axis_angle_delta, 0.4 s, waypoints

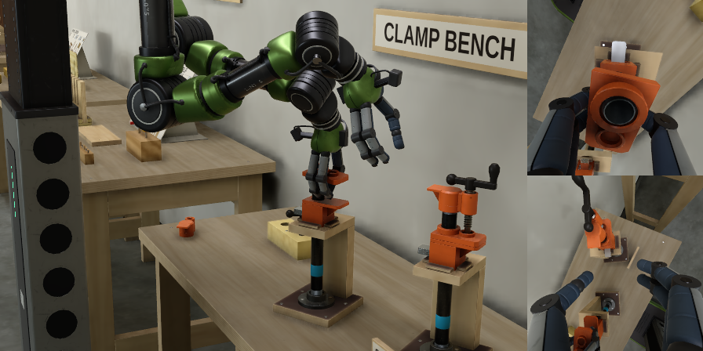R 407 -496 414, 33 -27 -91, -84 -52 -15, 61, tips 0 -40 146, 12 38 147, -12 38 147. L 416 -260 272, -1 0 -100, 86 51 -1, 1, tips 0 6 140, 12 -14 144, -12 -10 143. Base. Camera -356 -1673 736, 39 88 -26, 91 -41 0

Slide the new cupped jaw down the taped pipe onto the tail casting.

right position: 0.1 0.1 0.0; rotation: -0.55 0.73 -0.40 0.5; gripper: 6.2; thumb: 0.0 0.0 0.0; index: 0.0 0.0 0.0; middle: 0.0 0.0 0.0
left position: -0.1 0.4 -0.4; rotation: 0.76 -0.56 0.33 0.8; gripper: 1.5; thumb: 0.0 1.0 0.5; index: 0.0 -0.2 0.2; middle: 0.0 -0.7 0.2
base: 0.0 0.0 0.0
